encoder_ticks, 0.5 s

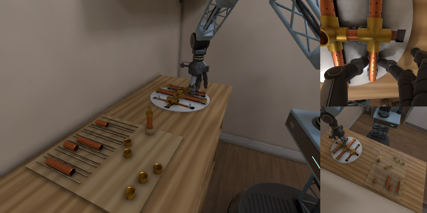R joints -1 39 -48 107 35 50 42, 575 -361 34, -2 -2 -100, -27 -96 2, 19, tips 0 -23 175, 30 94 176, 0 19 178, -30 95 177. Torso joints 326. Base. Camera 498 631 437, 25 -85 -47, -96 -29 1
2034,2490,1505,3271,2449,2616,2522,19,0,-23,175,30,94,176,0,19,178,-30,95,177,326,0,0,2048

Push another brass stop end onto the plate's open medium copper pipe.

2024,2476,1490,3265,2436,2634,2532,38,0,-33,175,30,113,165,0,29,178,-30,114,165,327,0,0,2048
